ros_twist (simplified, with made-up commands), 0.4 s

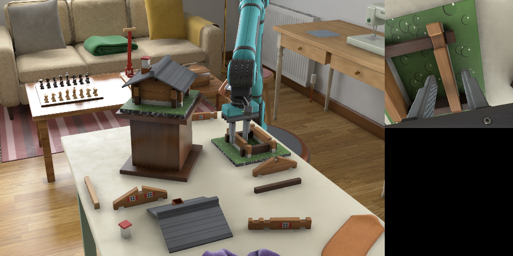R 727 116 49, 0 0 -100, 68 -73 0, 36. Base. Camera 2043 437 713, -85 -31 -42, -35 94 0

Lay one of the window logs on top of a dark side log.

twist: {linear: {x: -0.092, y: -0.097, z: 0.109}, angular: {x: 0.00, y: 0.00, z: 0.65}}
gripper: {position: 0.036}
cmd_vel: {linear: {x: 0.000, y: 0.000}, angular: {z: 0.000}}
